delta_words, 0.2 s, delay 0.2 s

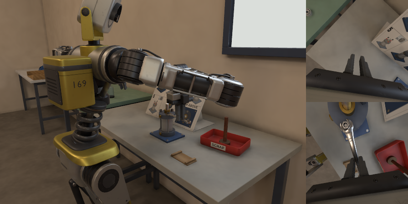R 116 337 953, 2 100 1, 87 -3 49, 12. L -189 277 1368, 17 91 37, 91 0 -42, 16. Base. Camera 473, 0 26 96, 100 2 0

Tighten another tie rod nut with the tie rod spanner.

R left 24 near 9 cw 13 tipleft 1 close 12 L left 1 tipaway 0 B500500500
